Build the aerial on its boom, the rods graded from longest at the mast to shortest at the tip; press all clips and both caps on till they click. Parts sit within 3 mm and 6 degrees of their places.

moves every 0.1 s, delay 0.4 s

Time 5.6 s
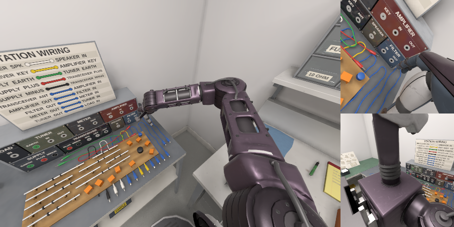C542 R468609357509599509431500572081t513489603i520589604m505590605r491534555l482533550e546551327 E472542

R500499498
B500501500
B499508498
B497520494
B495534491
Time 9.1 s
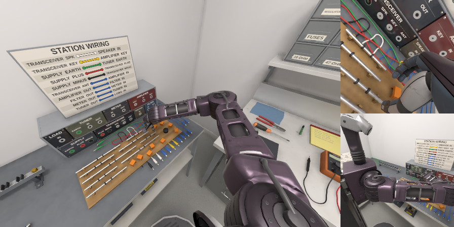C542 R471630360510599510431500572038t513513605i520563605m505566605r491534555l482533550e545563327 E472542

Rt500501500i500499500m500499500r501500500l501500500
Rt500499500r500500501
Rr500500501
hold
R499498498
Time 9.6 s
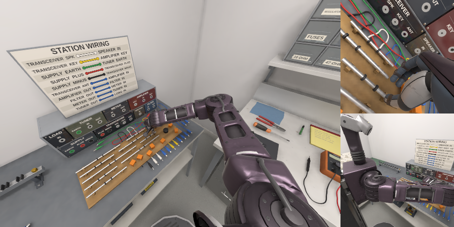C542 R471636360510599510431500572018t513524604i520554605m505555605r491534555l482533550e544565327 E472542

hold
hold
hold
R500507499
R500513500
R500515500
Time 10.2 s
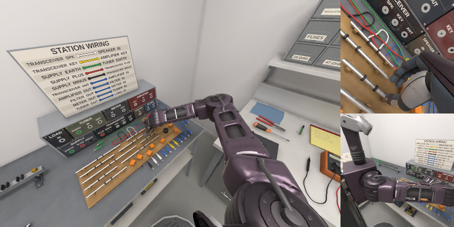C542 R471635360510599510431500572019t513524604i520555605m505555605r492534556l482533550e544565327 E472542

R500513499
R500512499
R499509499t500504500i500495500m500495500
R499506498
R499503499t500504500i500494500m500494500
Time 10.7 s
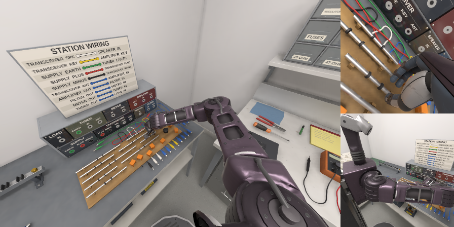C542 R471641360510599510431500572019t513524604i520555605m505555605r492534556l482533550e543568327 E472542

Rt500504500i500494500m500494500
Ri500494500m500499500
Rt500504500i500494499
Rt500502500i500498499m500497499
Rt500506498i499497498m499494498r500500498l500500498
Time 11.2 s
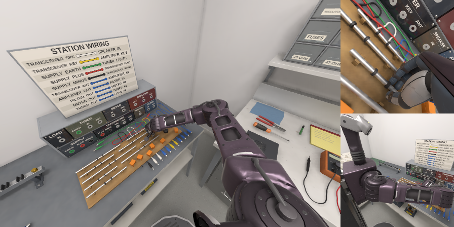C542 R471645360510599510431500572009t513528604i520549606m505549606r492534556l482533550e542571327 E472542

Rt500505498
R501498499t500506498i499496499r500500497l500500498
R501490499i499496499l500500498
R500479499t500507498i499495499m500495499r500500498
R498467499500498500500t501508498r500500498l501500498
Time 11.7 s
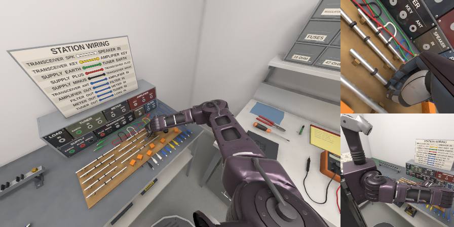C542 R471645360510599510431500572005t513529605i520546605m505547606r492534555l482533549e542571327 E472542

R493459496500494500500t500506498i500497499m500497499r500500498e504474503
R483455491500485500500r500501498l500501499e500470503
R474458486500476500500
R468469482500470500500i499497499
R466480480500467500500
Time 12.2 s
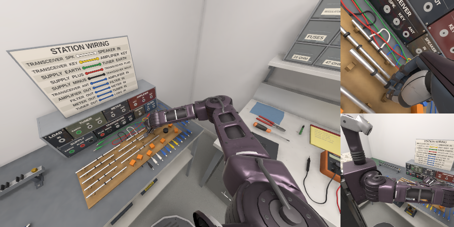C542 R470634360510599510429500571004t513529604i520546606m505546606r492534551l483533547e544567327 E472542

R466489479500466500500
R466494478500466500500t501508498i499496499l500500499
R468497477500467500500m500496498l500501499
R470499477500468500500r500501499l500501499
R474500479500471500500t501509497
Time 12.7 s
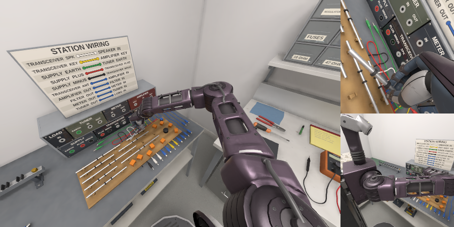C542 R455618352504599514404500529004t513529604i520546606m505546606r492534550l482534546e539554329 E472542

R477500480500475501500i499496498r500501499l500500499
R481500482500479501500t501508497
R485500485500482500500
R488500488500486500500t500506499i499497499m500497499e483503497
R491499490501490500500l501500501e487500498
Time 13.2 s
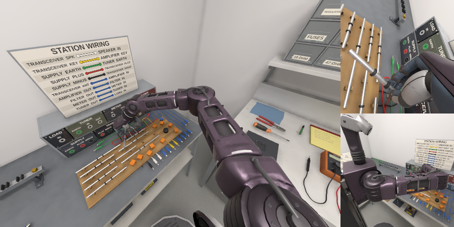C542 R439617341497599514404500472004t513529604i520546606m505546606r492535549l482535545e526558328 E472542

R495499494501495500500r500499501
hold
hold
R500500499500500500500
R500500499
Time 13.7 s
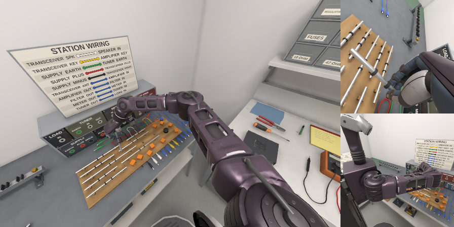C542 R432617335493599512415500448004t513529605i520546606m506546606r492536549l482534544e517562327 E472542

R500499499
hold
B501506503
B504516507
B507528512
B509538517
